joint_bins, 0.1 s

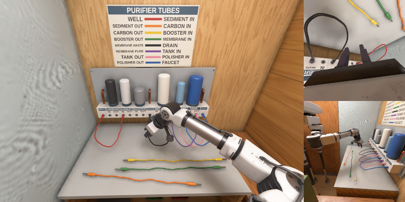R joints 66 92 -81 113 95 -65 -2, 767 14 157, 36 39 -84, -75 66 -2, 32. Torso joints 657. Base. Head 0 28. Camera 261 0 617, 88 0 -47, 0 -100 0

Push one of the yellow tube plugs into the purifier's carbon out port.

125 119 125 129 130 127 105 73 128 128 128 128 128 128
